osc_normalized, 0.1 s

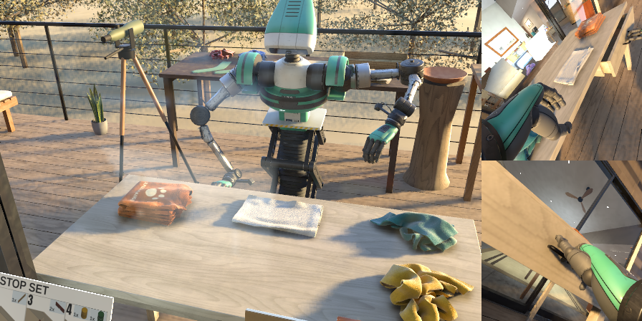R 456 -240 658, 83 -5 -56, 56 -4 83, 0, tips 65 96 80, 17 88 127, 5 85 112, -13 81 115, -25 35 89. L 452 392 955, 12 -11 -99, -78 60 -16, 35, tips 15 -22 124, 21 -72 125, 4 -72 125, -12 -72 122, -28 -74 110. Base. Camera 2069 416 1733, -85 -29 -45, -30 95 -4

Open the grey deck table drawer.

[-0.051, 0.000, -0.001, 0.000, 0.000, 0.000, 1.00, 0.000, 0.000, 0.000, 0.000, 0.000, 0.000, 0.000, 0.000, 0.000, 0.000, 0.000, 0.000, 0.000, 0.000, 0.000, 0.000, 0.000, 0.000, 0.000, 0.000, 0.000, 0.28, 0.000, 0.000, 0.000, 0.000, 0.000, 0.000, 0.000, 0.000, 0.000, 0.000, 0.000, 0.000, 0.000, 0.000, 0.000, -0.002, 0.000, -0.001]
